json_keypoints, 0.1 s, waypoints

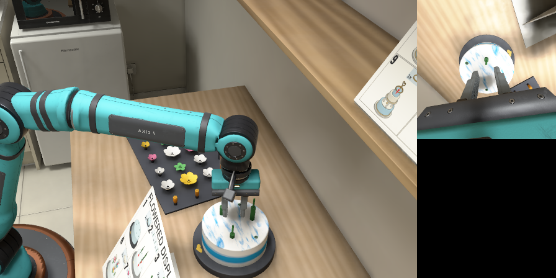R 801 -209 181, 1 -2 -100, -100 7 -1, 32. Camera 670 -948 982, 7 79 -61, 100 -8 1
{"arm": {"points": [800.0, -206.8, 301.5, 826.7, -211.3, 181.7, 775.0, -207.6, 181.3]}}

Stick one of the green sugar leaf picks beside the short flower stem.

{"arm": {"points": [802.3, -191.4, 316.2, 830.3, -195.6, 196.3, 774.0, -192.3, 196.3]}}
